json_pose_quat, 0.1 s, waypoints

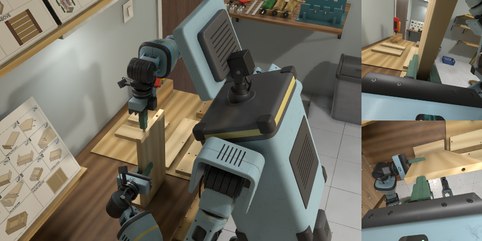R 393 76 354, 1 1 -100, 0 -100 -1, 0. L 391 71 175, 0 -100 1, -100 0 0, 18. Base. Camera -205 1207 1281, 31 -75 -58, -92 -38 0
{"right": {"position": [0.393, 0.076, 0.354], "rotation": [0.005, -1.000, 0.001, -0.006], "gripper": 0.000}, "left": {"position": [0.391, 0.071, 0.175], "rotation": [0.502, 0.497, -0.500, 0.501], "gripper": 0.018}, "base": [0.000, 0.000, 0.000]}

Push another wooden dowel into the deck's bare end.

{"right": {"position": [0.394, 0.077, 0.334], "rotation": [0.002, -1.000, 0.001, -0.004]}, "left": {"position": [0.392, 0.074, 0.173], "rotation": [0.508, 0.497, -0.494, 0.501], "gripper": 0.000}}
